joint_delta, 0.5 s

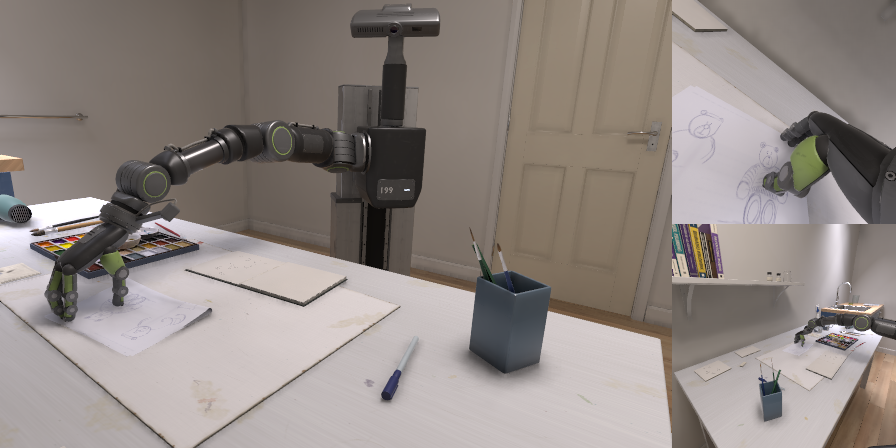R joints 112 47 -8 30 -12 -37 12, 529 -629 19, 6 4 -100, 58 -81 0, 56, tips 16 13 113, 24 84 113, 6 86 114, -11 88 111, -28 87 96. Torso joints 609. Camera 1197 -370 317, -95 18 -25, 18 98 2

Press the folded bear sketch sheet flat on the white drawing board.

R555495473529485487504502t500500500i500503499m500503501r500500500l500501500
